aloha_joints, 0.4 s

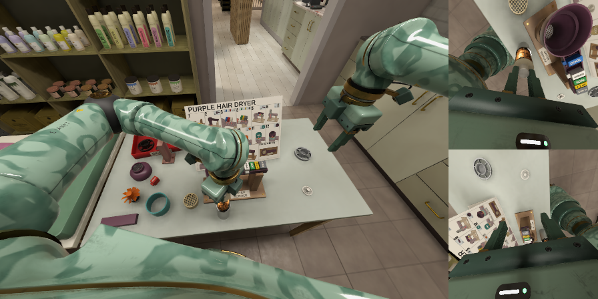R joints 100 44 -88 104 134 -116 -10, 461 -203 334, -1 1 -100, -95 -32 0, 70. L joints 81 23 -91 129 113 -113 28, 286 51 218, 0 0 -100, 90 -44 0, 20. Torso joints 392. Base. Head 12 52. Camera 122 15 642, 60 13 -79, 21 -98 0
[1.406, 0.400, -1.596, 2.257, 1.968, -1.980, 0.483, 0.19, 1.741, 0.769, -1.529, 1.808, 2.346, -2.030, -0.176, 0.64, 0.392, 0.000, 0.000, 0.000, 0.210, 0.908]

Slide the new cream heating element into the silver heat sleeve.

[1.378, 0.402, -1.597, 2.249, 1.942, -1.986, 0.476, 0.00, 1.741, 0.768, -1.530, 1.806, 2.346, -2.030, -0.176, 0.64, 0.392, 0.000, 0.000, 0.000, 0.208, 0.907]
